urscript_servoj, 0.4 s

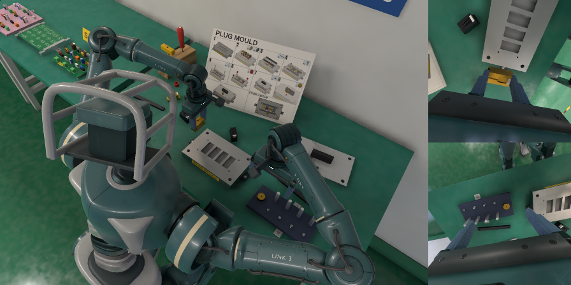R joints 134 65 -104 127 -60 100 -117, 310 -250 184, 0 0 -100, 0 100 0, 110. L joints 126 32 -112 112 -63 78 -17, 392 100 129, 2 -1 -100, -100 -3 -2, 44. Torso joints 259. Base. Camera -147 -395 944, 48 38 -79, 63 -77 2
servoj([2.3333, 1.1390, -1.8164, 2.2241, -1.0457, 1.7436, -2.0504]) # right
rq_move(0) # right
servoj([2.1958, 0.5513, -1.9529, 1.9486, -1.1031, 1.3562, -0.2899]) # left
rq_move(154) # left
set_torso([0.259])
set_base([0.000, 0.000, 0.0000])

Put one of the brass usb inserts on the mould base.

servoj([2.3340, 1.1393, -1.8158, 2.2247, -1.0448, 1.7433, -2.0495]) # right
servoj([2.1386, 0.3900, -1.9385, 1.9548, -1.1342, 1.2535, -0.1559]) # left
rq_move(177) # left
